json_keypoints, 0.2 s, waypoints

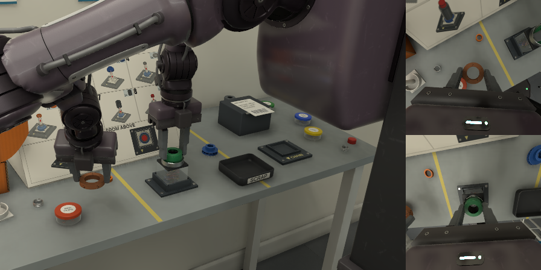R 436 59 89, 0 0 -100, -4 -100 0, 41. L 435 257 80, 34 -24 -91, -56 -83 0, 51. Base. Camera -384 603 594, 72 -55 -42, -58 -81 7
{"right": {"points": [436.1, 58.6, 209.5, 437.4, 89.5, 89.6, 435.0, 28.5, 89.4]}, "left": {"points": [393.4, 285.6, 189.1, 415.0, 227.9, 80.2, 454.6, 286.9, 80.0]}, "base": [0.0, 0.0, 0.000]}

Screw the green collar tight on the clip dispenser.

{"right": {"points": [435.3, 59.1, 208.8, 446.6, 79.2, 88.9, 424.3, 39.3, 88.8]}, "left": {"points": [393.5, 285.4, 189.3, 417.3, 231.0, 80.4, 452.4, 283.3, 80.2]}, "base": [-0.1, -0.1, 0.000]}
